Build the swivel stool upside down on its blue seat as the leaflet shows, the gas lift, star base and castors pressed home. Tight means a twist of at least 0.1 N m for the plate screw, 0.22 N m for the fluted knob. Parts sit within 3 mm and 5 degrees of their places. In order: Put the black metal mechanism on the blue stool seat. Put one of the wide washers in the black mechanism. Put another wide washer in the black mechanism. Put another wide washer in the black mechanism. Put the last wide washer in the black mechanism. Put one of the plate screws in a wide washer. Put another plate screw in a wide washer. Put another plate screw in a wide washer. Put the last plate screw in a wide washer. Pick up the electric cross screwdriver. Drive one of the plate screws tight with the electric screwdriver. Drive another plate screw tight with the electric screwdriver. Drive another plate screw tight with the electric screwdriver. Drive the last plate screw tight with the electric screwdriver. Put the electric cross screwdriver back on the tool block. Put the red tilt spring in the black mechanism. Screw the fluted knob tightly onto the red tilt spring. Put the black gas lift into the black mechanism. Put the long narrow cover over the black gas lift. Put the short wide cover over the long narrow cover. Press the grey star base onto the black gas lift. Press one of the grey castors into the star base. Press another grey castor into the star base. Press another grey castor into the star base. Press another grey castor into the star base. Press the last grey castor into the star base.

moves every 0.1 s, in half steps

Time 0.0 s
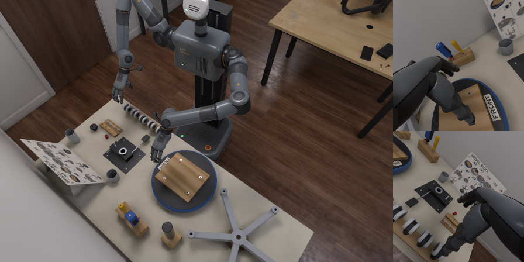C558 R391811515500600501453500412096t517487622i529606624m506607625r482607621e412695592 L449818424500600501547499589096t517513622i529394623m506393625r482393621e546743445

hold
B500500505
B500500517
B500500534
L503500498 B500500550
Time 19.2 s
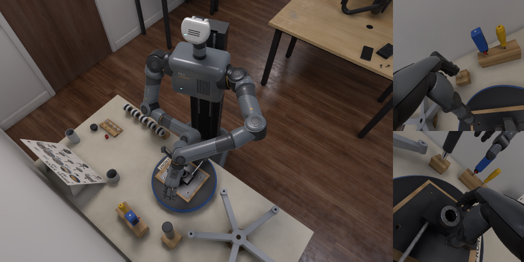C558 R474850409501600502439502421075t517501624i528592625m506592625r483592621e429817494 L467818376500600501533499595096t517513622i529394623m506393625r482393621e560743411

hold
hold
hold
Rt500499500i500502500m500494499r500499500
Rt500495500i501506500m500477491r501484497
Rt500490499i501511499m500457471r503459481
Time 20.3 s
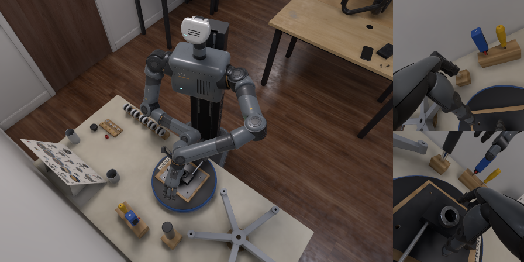C558 R474850409501600502439502420071t517487622i529605624m506544578r487540571e429817494 L467818376500600501533499595096t517513622i529394623m506393625r482393621e560743411

Rm500500496r500501495
hold
R500498500500498500500t500503501i500498501
R494486499500494500500t500508502i499492501e485494496
R486470497500488500500t500511501i499488501
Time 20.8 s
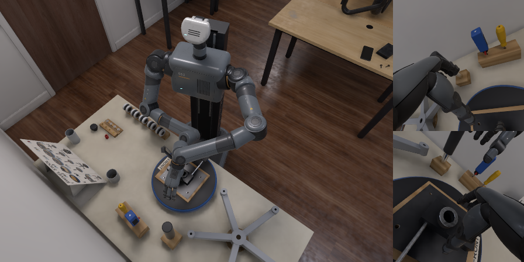C558 R474848409501600502442502418063t517492623i528599626m506544575r487541567e428817494 L467818376500600501533499595096t517513622i529394623m506393625r482393621e560743411

R465450497500478500500t500511501i499490500
R444436499500470500500t500510498i499493499
R421448504500466500500t500511492i499493493
R404472511498466501500t500513486i499490487e409472548
R397490515498468501500t500511486i499489485
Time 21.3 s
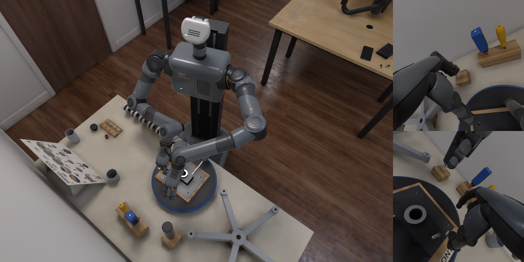C558 R454836410500600501468501405034t517512614i527582616m506544575r487541567e410811500 L467818376500600501533499595096t517513622i529394623m506393625r482393621e560743411

R394500518500470500500t500510491i499490490
R396508521500472500500t500510496i499490495
R400510526501474502500t500510499i499490499
R402512534501476502500t500509500i499495500
R402512541500476500500i499495500e446436581
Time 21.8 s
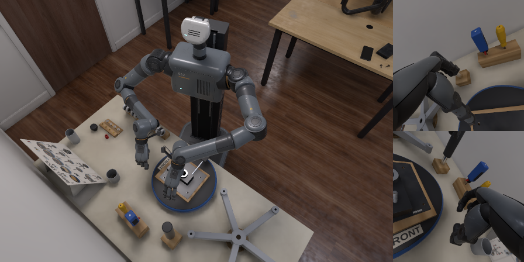C558 R426839418500600502494502400014t517526608i526568609m506544575r487541567e391800521 L467818376500600501533499595096t517513622i529394623m506393625r482393621e560743411

R406512550500476500500t500497500i500497499e452426583
R412512559500478500500t501506496i499487494m500500497r500500498e460420581
R417514567500478500500t500499500i500498500m500500499r500499500e468412579
R422512571500478500500t500502500m500500501e473402571
R428512576500478500500t501505499i500497500m500499500r500500499e479390559
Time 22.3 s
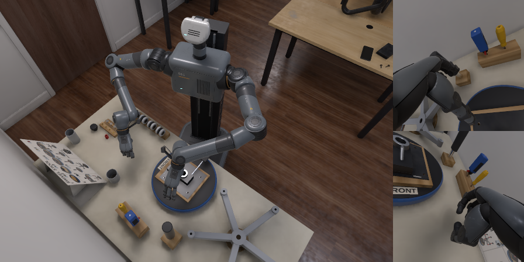C558 R403842436500600501515501401009t517528607i525563608m506544575r487540566e381776543 L467818376500600501533499595096t517513622i529394623m506393625r482393621e560743411

R436512581500478500500t500500501i500502501m500500501r500500501e485374546
R442512586500476500500e489358524
R449514586500476500500t499497501r500500501e496342491 L503500501
R464510565500482500500
R481508539503488501500
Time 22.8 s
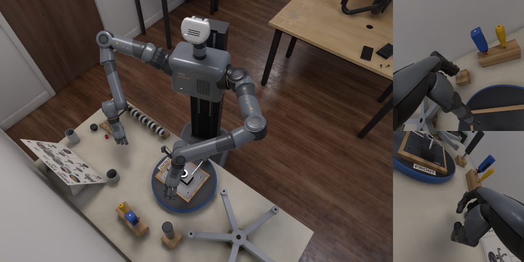C558 R390845456500600500534500406009t517528608i526564609m506544575r487540567e379739546 L467818376500600501533499595096t517513622i529394623m506393625r482393621e560743411

R482506531503492501500
R481506532503494501500
R482504534501492502500
R482504538500490500500 L498500501
R478508550502486499500
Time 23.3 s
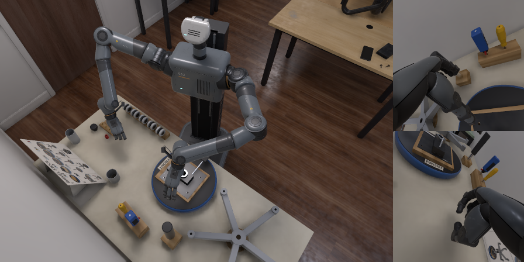C558 R385846466499600501542501409009t517528608i526564609m506544575r487540567e380727539 L467818376500600501533499595096t517513622i529394623m506393625r482393621e560743411

R470512563502482499500
R469516566500480500500
R471522558500480500500
R471530553502480499500
R470536549502478499500
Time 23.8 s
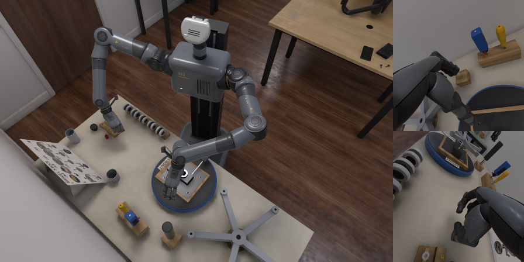C558 R377851481499600501556501417009t517528608i526564609m506544575r487540567e380728541 L467818376500600501533499595096t517513622i529394623m506393625r482393621e560743411

R465554552500472500500e485548503
R459570554500468500500e480564492
R460576548500466500500
R467570541502472499500 L500500500
R482552527503484501500
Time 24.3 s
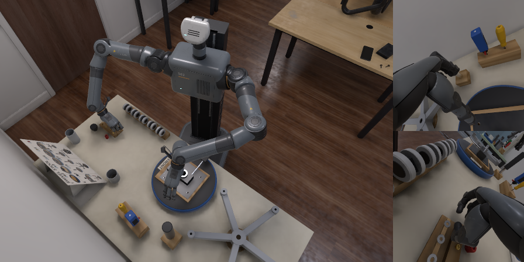C558 R367870495500600500578500437009t517528608i526564609m506544575r487540567e376745539 L467818376500600501533499595096t517513622i529394623m506393625r482393621e560743411

R495536511
R500518500
hold
hold
R499498503
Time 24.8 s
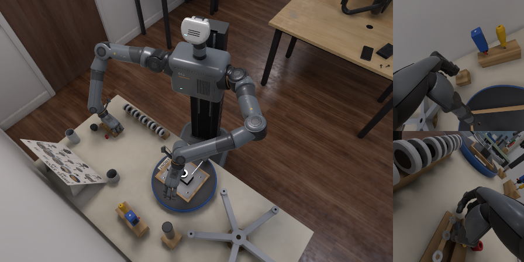C558 R367873495500600501578501438009t517528608i526564609m506544575r487540567e375749538 L467818376500600501533499595096t517513622i529394623m506393625r482393621e560743411

hold
R501500502
R501504502
R502506506
R502508506
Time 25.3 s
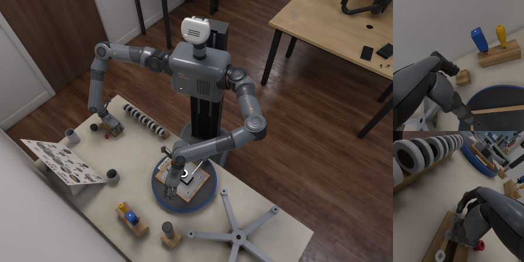C558 R367874496500600501578501438009t517528608i526564609m506544575r487540567e375749538 L467818376500600501533499595096t517513622i529394623m506393625r482393621e560743411

R501510504
R501510502
R500508500
hold
R500502500
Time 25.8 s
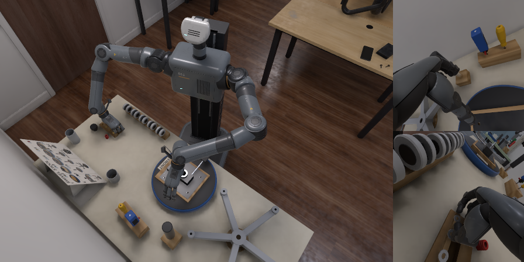C558 R367876497500600501578501438009t517528608i526564609m506544575r487540567e375751538 L467818376500600501533499595096t517513622i529394623m506393625r482393621e560743411

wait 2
Rt500503500i500497500
Rt500505500i499495500
hold
Ri499495500
Ri499495500
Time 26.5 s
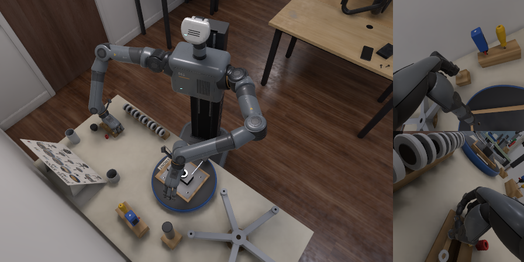C558 R367876497500600501578501438002t517533608i525559609m506544575r487540567e375751538 L467818376500600501533499595096t517513622i529394623m506393625r482393621e560743411

Rt500502500i499495500
Rt500503500i499495500
Rt500504500i499495500
Rt500504500
Rt500504500
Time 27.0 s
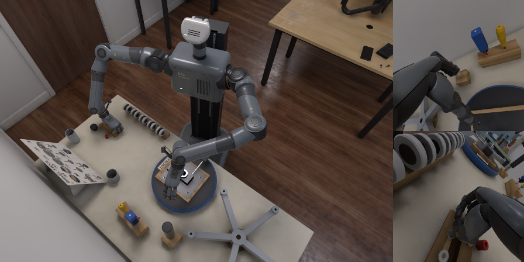C558 R367876497500600501578501438000t517537608i524551609m506544575r487540567e375751538 L467818376500600501533499595096t517513622i529394623m506393625r482393621e560743411

Rt500504500
Rt500505500
Rt501501499i500498499
Rt501502498i500497498m500500497r500500498
Rr500500497
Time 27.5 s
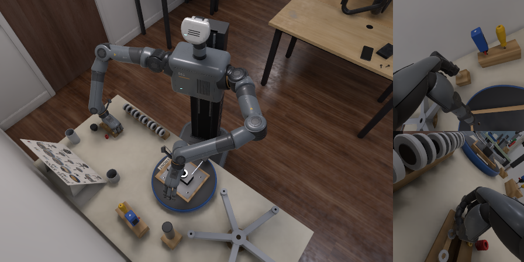C558 R367876497500600501578501438000t517539608i524551609m506544574r487540566e375751538 L467818376500600501533499595096t517513622i529394623m506393625r482393621e560743411

R500498500t500502499m500500497r500500497
R500490500m500500497r500500497
R500480500m500500497r500501498
R500472500500498500500r500501498
R506466498500496500500
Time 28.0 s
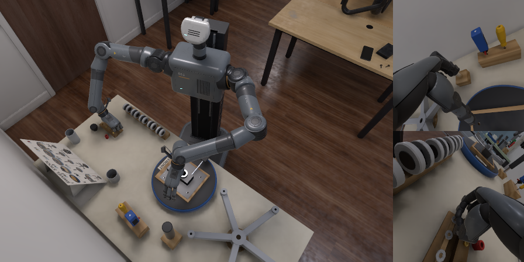C558 R367872497499600501579501438000t517539607i524551609m506544569r487541562e376748539 L467818376500600501533499595096t517513622i529394623m506393625r482393621e560743411

R529462483500492500500
R557462467500488500500
R578468455500484500500 L500500500
R587476447500484500500 L502500499
R592482446500484500500
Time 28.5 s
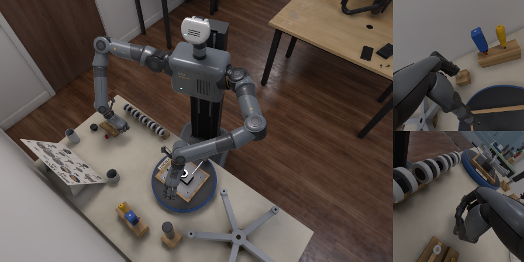C558 R383864487499600501585501448000t517539607i524551609m506544569r487541561e377741539 L467818376500600501533499595096t517513622i529394623m506393625r482393621e560743411

R592484446499484498500
R590486447499484498500 L498500501
R592486446500484500500
R592486446500484500500
R592486446500484500500
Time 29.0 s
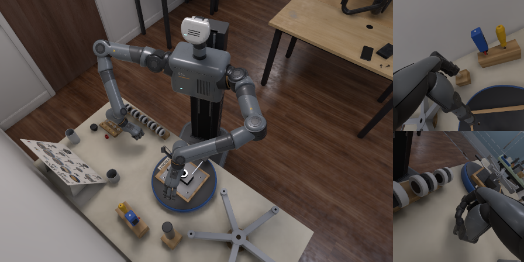C558 R407860472499600501592501462000t517539607i524551609m506544569r487541561e375745535 L467818376500600501533499595096t517513622i529394623m506393625r482393621e560743411

R593486448500484500500
R591486449500484500500
R591486449500484500500e496544450
R592486446499484498500
R590486447499484498500
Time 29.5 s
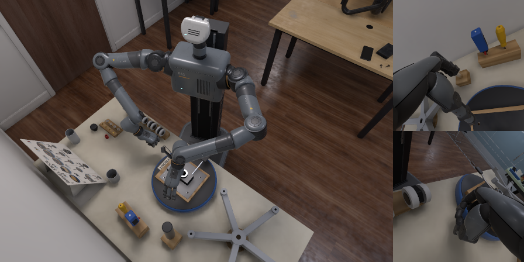C558 R433856457500600501597501477000t517539607i524551609m506544569r487541561e374758523 L467818376500600501533499595096t517513622i529394623m506393625r482393621e560743411

R588486449500484500500
R590484447500484500500
R592486446500484500500
R593488448500484500500
R591490449499484498500t500501499
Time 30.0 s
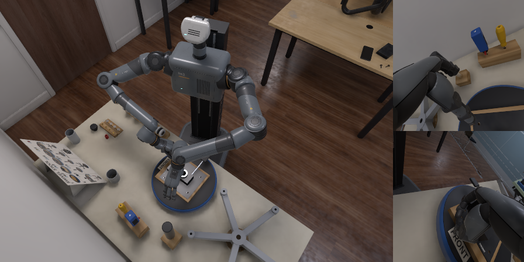C558 R457853442499600502600501492000t517539607i524551609m506544569r487541561e379773502 L467818376500600501533499595096t517513622i529394623m506393625r482393621e560743411

R583500452499484498500e543534416
R573512459500486500500
R543522474498490501500
R513530491497494499500
R498528501499498498500
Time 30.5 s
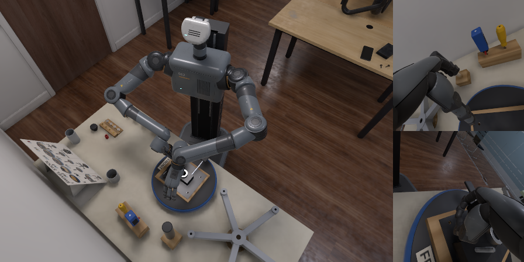C558 R473857432499600501600501504000t517539607i524550609m506544569r487541561e389781487 L467818376500600501533499595096t517513622i529394623m506393625r482393621e560743411

R498522504
R499512503
R500504500
hold
hold
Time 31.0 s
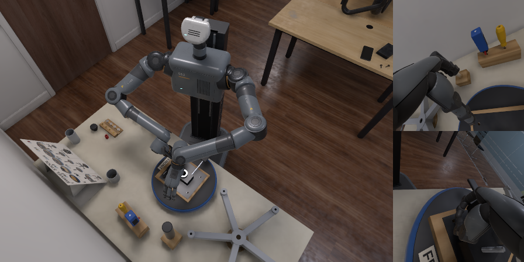C558 R472860433499600501600500504000t517539607i524550609m506544569r487541561e389782487 L467818376500600501533499595096t517513622i529394623m506393625r482393621e560743411

R497506499
R496514498
R496514498 L502500499
R499512498
R499510498
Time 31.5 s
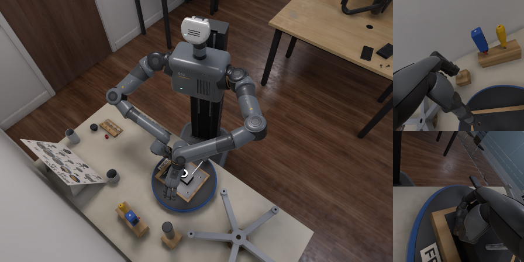C558 R472863432499600501600500504000t517539607i524550609m506544569r487541561e390783487 L467818376500600501533499595096t517513622i529394623m506393625r482393621e560743411

R500508500t501502499i500498499
R500504500
R500502500
L498498501
hold
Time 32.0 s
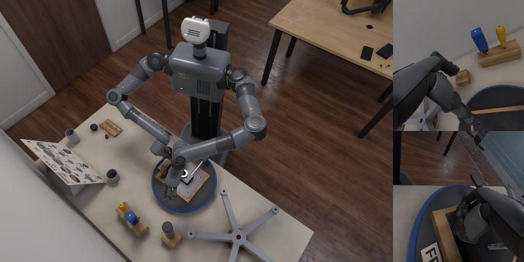C558 R471864432499600501600500504000t517539607i524550609m506544569r487541561e390784487 L467818376500600501533499595096t517513622i529394623m506393625r482393621e560743411

hold
Rt500499500i500502500m500500501r500500501
Rt500493501i501509500m500500504r500499504
Rt500489501i501514501m500500505r500499505
R498500501t500489501i501512501m500500504
Rt501491500i501507500r500500502
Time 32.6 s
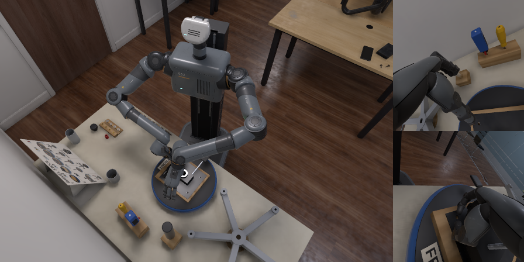C558 R471864432499600501600501504008t517529608i525563609m506544574r487540566e390784487 L467818376500600501533499595096t517513622i529394623m506393625r482393621e560743411

Rt500494500i500504500m500500501
Ri500503500
Rt500501500
Ri500499500
Rt500504499i499496499m500500497r500500497
hold
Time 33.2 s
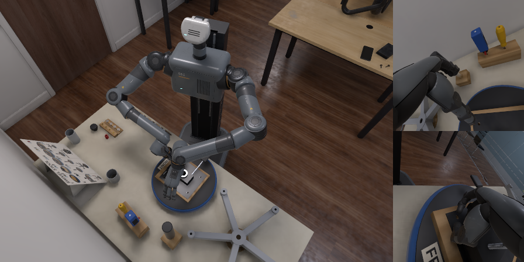C558 R471864433499600501600500504009t517528607i525563608m506544573r487540565e390784487 L467818376500600501533499595096t517513622i529394623m506393625r482393621e560743411

Rt500501500i500501500m500500501r500500501
R500496500i500502501
R500484500
R497470502
R481462511500506500500
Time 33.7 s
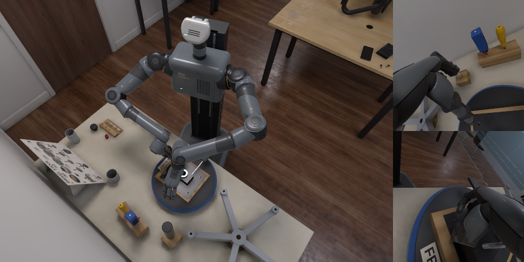C558 R471861433499600501600501504009t517528607i526565609m506544575r487540567e389782488 L467818376500600501533499595096t517513622i529394623m506393625r482393621e560743411

R459460525500512500500
R434476541500514500500
R414494552500516500500
R405504556500518500500
R405508556500518500500e466442583
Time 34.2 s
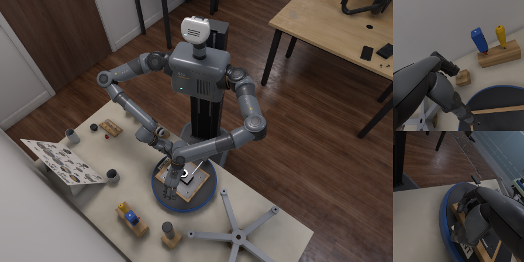C558 R450856446500600500599501488010t517528607i526565609m506544575r487540567e378772507 L466818376500600501533499595096t517513622i529394623m506393625r482393621e560743411

R405510556502516499500
R404510554502516499500 L503500501
R404510554501518502500
R407510555501518502500
R405510556500516500500
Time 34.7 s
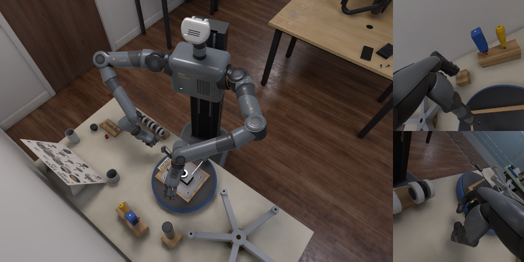C558 R424858461500600501596500471010t517528607i526565609m506544575r487540567e374755527 L467818376500600501533499595096t517513622i529394623m506393625r482393621e560743411

R404510554500516500500
R405510556500518500500
R405510556503518501500 L499500498
R403510557503516501500
R405510556500516500500
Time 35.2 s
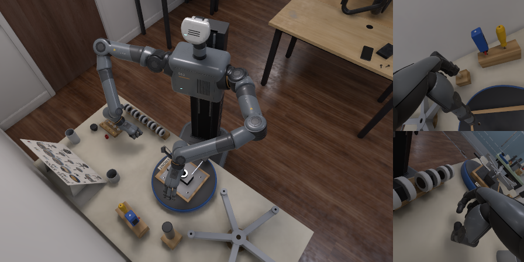C558 R397861477500600501590501456010t517528607i526565609m506544575r487540567e376743537 L467818376500600501533499595096t517513622i529394623m506393625r482393621e560743411

R405510556500518500500
R405510556500518500500
R405512556500516500500
R410518553500516500500
R428532543502516499500
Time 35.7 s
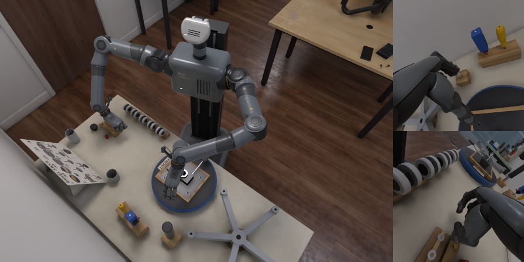C558 R374864491500600500582500443010t517528607i526565609m506544575r487540567e377741540 L467818376500600501533499595096t517513622i529394623m506393625r482393621e560743411

R447542533502514499500
R473542518500508500500e493536490
R492536506
R501520497
R502506499501500502500 L503500501
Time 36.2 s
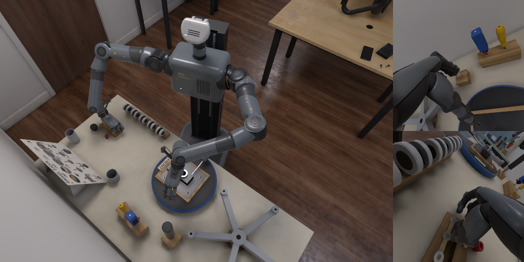C558 R367873496500600501578500438010t517528607i526565609m506544575r487540567e376749539 L467818376500600501533499595096t517513622i529394623m506393625r482393621e560743411

hold
hold
R500506500 L498500501
R500512500
R502512499
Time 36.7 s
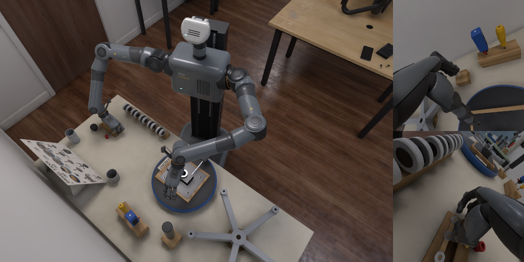C558 R367875496500600501578500438010t517528607i526565609m506544575r487540567e376750538 L467818376500600501533499595096t517513622i529394623m506393625r482393621e560743411

R502512499
R500512500
R500510500
hold
hold
Rt500502500i500497500
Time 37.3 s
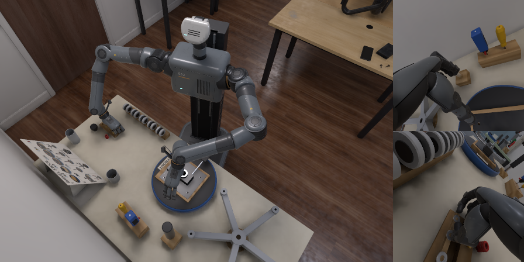C558 R367877495500600501578500438009t517528607i526565609m506544575r487540567e375753538 L467818376500600501533499595096t517513622i529394623m506393625r482393621e560743411

Rt500505500i500495500
hold
Ri500495500
Ri500495500
Rt500498500i500499500m500500499r500500499
